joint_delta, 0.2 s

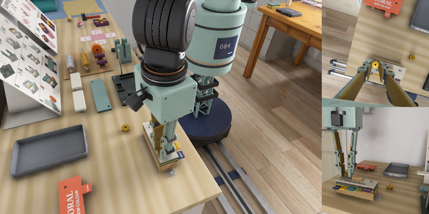R joints 44 49 98 0 33 39, 617 -559 87, 0 0 -100, -99 -13 0, 25. Torso joints 157. Camera 933 -697 552, -68 28 -68, 38 93 1

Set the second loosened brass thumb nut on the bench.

R500500500499499291491
